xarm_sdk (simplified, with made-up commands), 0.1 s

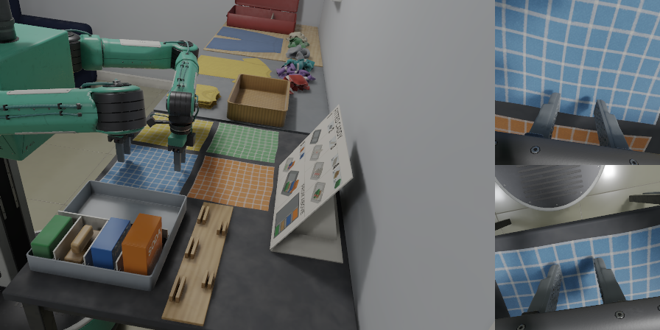R 323 96 834, 1 0 -100, -1 100 0, 41. L 511 92 838, -1 0 -100, 0 100 0, 43. Base. Camera 799 -933 1523, -6 84 -53, 99 13 11
right.set_servo_cartesian([322.5, 96.1, 834.3, -179.8, 0.4, -179.6])
right.set_gripper_position(320)
left.set_servo_cartesian([511.1, 91.5, 838.5, 180.0, -0.4, 179.7])
left.set_gripper_position(330)
base.move(0.0, 0.0, 0.0)

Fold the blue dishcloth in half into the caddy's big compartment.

right.set_servo_cartesian([323.2, 94.1, 823.1, -179.8, 0.5, -179.7])
left.set_servo_cartesian([511.0, 91.5, 825.4, 180.0, -0.3, 179.7])
